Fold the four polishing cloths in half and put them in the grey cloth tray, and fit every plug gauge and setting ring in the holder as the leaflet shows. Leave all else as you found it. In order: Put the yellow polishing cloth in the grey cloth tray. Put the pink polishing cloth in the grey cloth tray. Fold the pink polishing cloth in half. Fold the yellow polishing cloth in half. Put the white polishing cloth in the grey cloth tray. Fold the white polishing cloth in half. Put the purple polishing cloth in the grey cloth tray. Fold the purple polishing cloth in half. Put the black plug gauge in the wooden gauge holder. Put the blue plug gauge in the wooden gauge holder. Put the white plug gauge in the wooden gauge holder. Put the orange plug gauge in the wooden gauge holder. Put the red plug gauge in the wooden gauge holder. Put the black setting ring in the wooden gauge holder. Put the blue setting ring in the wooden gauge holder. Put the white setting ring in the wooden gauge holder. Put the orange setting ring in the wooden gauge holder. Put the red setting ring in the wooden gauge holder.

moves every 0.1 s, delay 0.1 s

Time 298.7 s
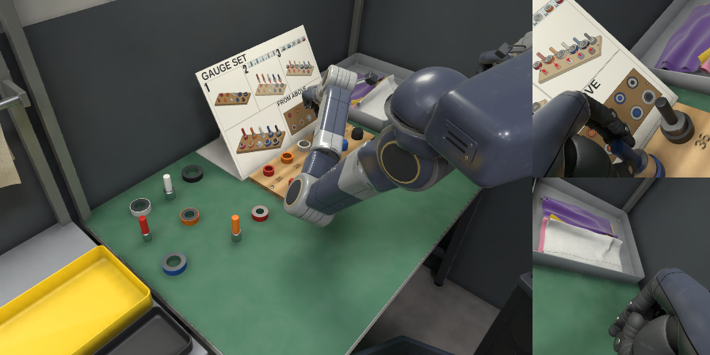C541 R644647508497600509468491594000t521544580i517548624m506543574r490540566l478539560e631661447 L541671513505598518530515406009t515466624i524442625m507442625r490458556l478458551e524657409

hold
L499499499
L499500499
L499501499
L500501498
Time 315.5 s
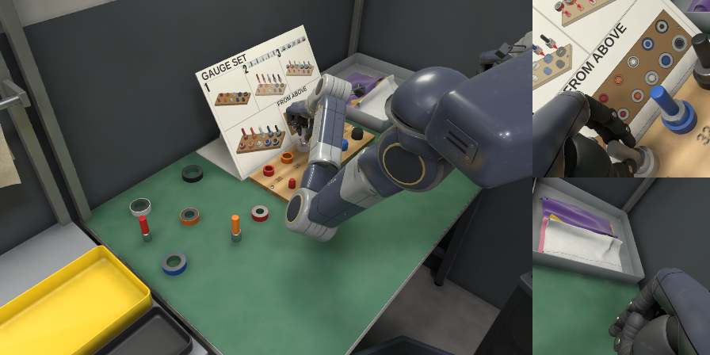C541 R644646507497600509468491594000t521544580i517548624m506543574r490540566l478539560e631661447 L528677499496600506544507411009t514466624i524443625m506442624r490457556l478458551e524660402

Lt500491497i499502499m500506497
Lt500497499i500501500m500502499
Lt500501500i500499500m500499500
Lt500502500i500498500m500498500
Lt500503500i500496500m500497500
Lt500504500i500494500m500496500
Lt500508500i500490500m500490500r500502504l500501501
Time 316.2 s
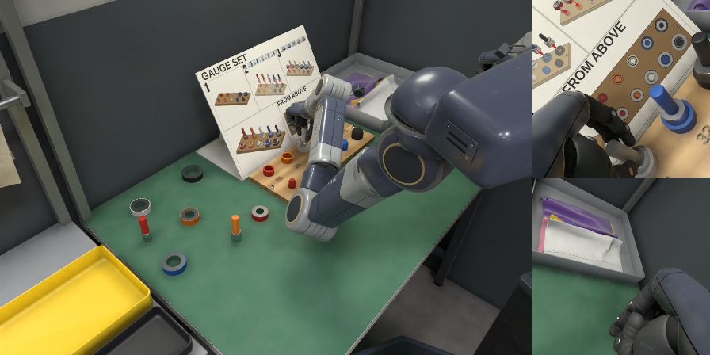C541 R644647508497600509468491594000t521544580i517548624m506543574r490540566l478539560e631661447 L528678499497600506544507411014t514469624i524440625m506440625r490457556l478458551e524660402

R501497499 L501496499m500492500r500501504l501502505
R500490499e500491500 L501490499t501505500r500502507l500502504e497489501
R500482499e500482499 L500482499e497480501
R500477499e500477500 L500476499r500501505l501502503e499477501
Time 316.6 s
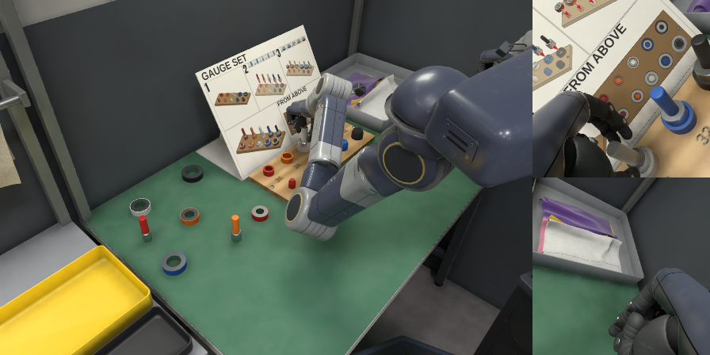C541 R643643508497600509468491594000t521544580i517548624m506543574r490540566l478539560e631657447 L528675499496600506544507411031t515476624i524431625m506431625r490459562l478460555e524656403

R501475498e499477503 L501474498r500500502l501501503e499477502
R501476499e499477503 L501475499m500500501r500500502e499478502
R500481499e500480499 L500481499e500479501
R500489499e501487495 L500489499l500500501e501485499
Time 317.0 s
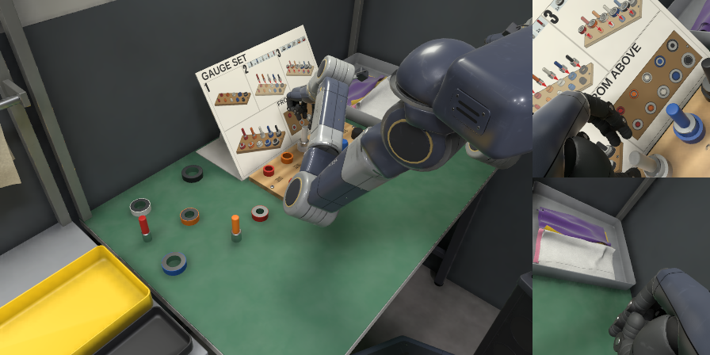C541 R644633507497600509468491594000t521544580i517548624m506543574r490540566l478539560e630647448 L528664499496600506544507411031t515477624i524431625m506430625r490460565l479462558e523647403

Re501495496
Ll500500501
Ll500499501
hold
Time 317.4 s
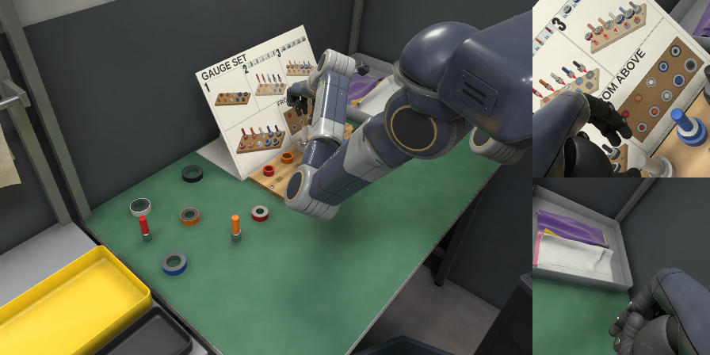C541 R644632507497600509468491594000t521544580i517548624m506543574r490540566l478539560e631646447 L528663499497600506544507411031t515477624i524431625m506430626r490460566l479462559e524645402

hold
L497498492500499500500
L493498484500497500500
L488498476500496500500
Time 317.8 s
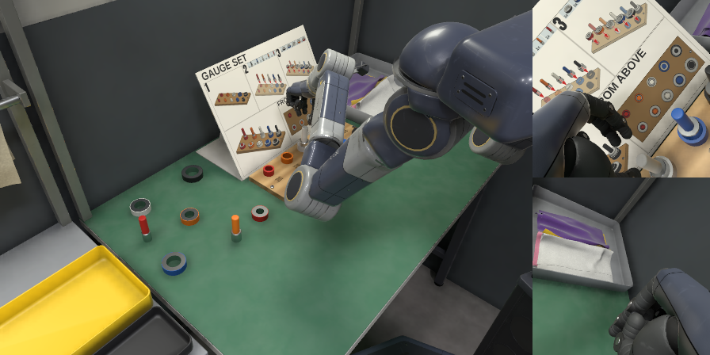C541 R644632508497600509468491594000t521544580i517548624m506543574r490540566l478539560e631646447 L527662497496600506545507411031t515477624i524431625m506430626r490460566l478461559e524646400

L484498468500495500500
L480497461500494500500
L478497457500493500500
L477497455500492500500
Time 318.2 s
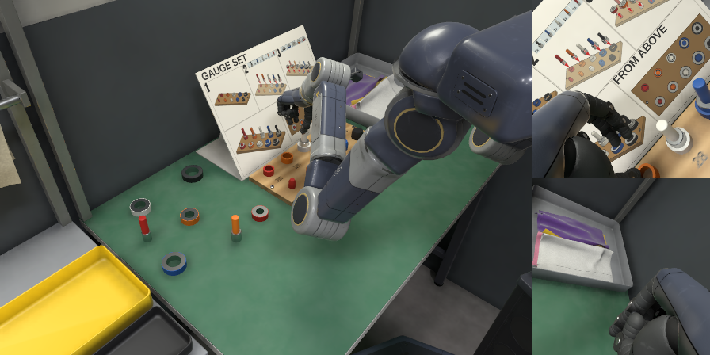C541 R644632507497600509468491594000t521544580i517548624m506543574r490540566l478539560e631646447 L519661483496600506552507415031t515477624i524431625m506430626r490460566l478461559e530652388

L477497454500492500500
L477497454499493500500
L477497455499493500500
L477497455499492500500
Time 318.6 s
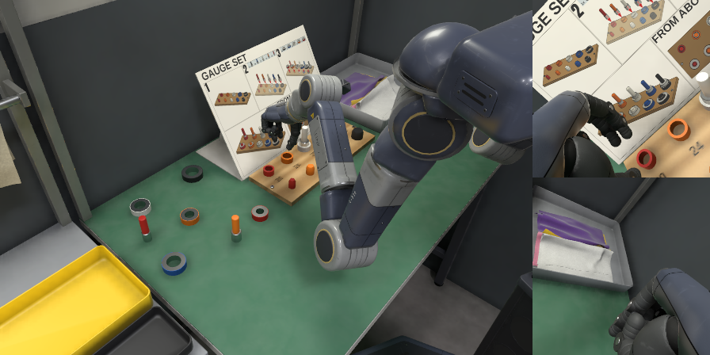C541 R644632507497600509468491594000t521544580i517548624m506543574r490540566l478539560e631646447 L509660463496600506562507422031t515477624i524431625m506430626r490460566l478461559e542657376

L477497455499492500500
L477497455500493501500
L477497455500493501500
L477497454499493500500
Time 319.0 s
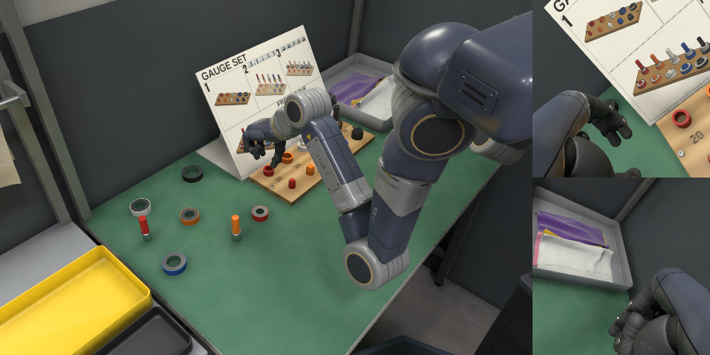C541 R644632507497600509468491594000t521544580i517548624m506543574r490540566l478539560e631646447 L498659444495600506570508429031t515477624i524431625m506430626r490460566l478461559e555659372

L477497454499493500500
L477497455500492500500
L478499457500493500500
L484510468499495500500
